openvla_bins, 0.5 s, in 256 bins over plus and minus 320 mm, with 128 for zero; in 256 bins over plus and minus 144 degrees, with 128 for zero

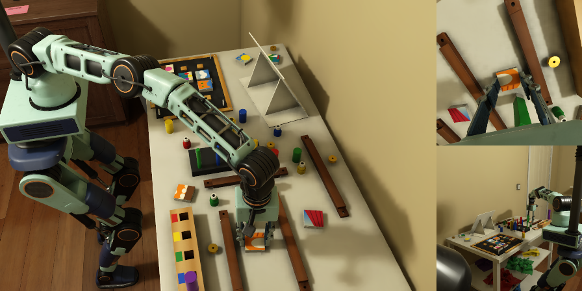R 92 235 1011, 4 68 73, -100 3 3, 49. Base. Camera 1730, -4 -68 -73

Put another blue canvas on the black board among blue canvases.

127 114 113 128 128 128 76 128 128 128
